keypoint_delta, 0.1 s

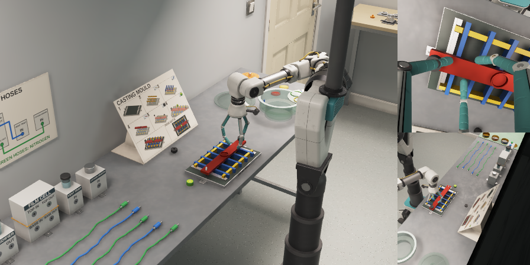R 169 1231 2010, 0 100 0, -72 0 -69, 48, tips 0 -30 199, 27 15 199, -27 16 200. Base. Camera 1298, 0 51 86, 100 0 0

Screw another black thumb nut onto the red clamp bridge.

R485493502497499497504499503t500500500i499500500m500499499 B500500500
